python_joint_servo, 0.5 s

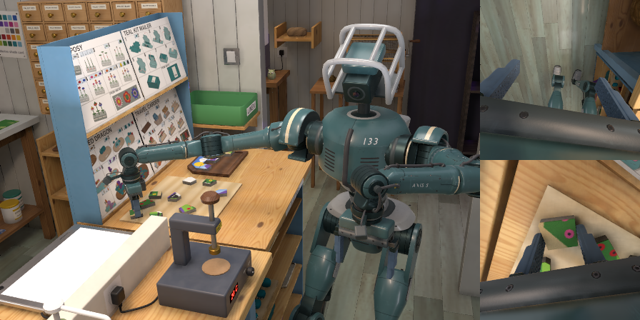R joints 54 69 -37 39 67 -92 -3, 390 -705 29, 0 0 -100, -54 -84 0, 47. L joints 108 36 -95 77 103 -98 41, 537 215 211, 0 0 -100, 0 -100 0, 110. Torso joints 377. Base. Camera 1457 554 886, -74 -54 -39, -57 82 -5
right.servo_j([0.941, 1.203, -0.638, 0.685, 1.178, -1.610, -0.054])
right.gripper.move(0.047)
left.servo_j([1.883, 0.627, -1.666, 1.337, 1.796, -1.715, 0.716])
left.gripper.move(0.110)
torso.move(0.377)
base.move(0.000, 0.000, 0.000)

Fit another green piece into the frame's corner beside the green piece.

right.servo_j([0.790, 1.379, -0.575, 0.904, 1.325, -1.659, 0.058])
right.gripper.move(0.045)
left.servo_j([1.884, 0.628, -1.666, 1.340, 1.797, -1.716, 0.718])
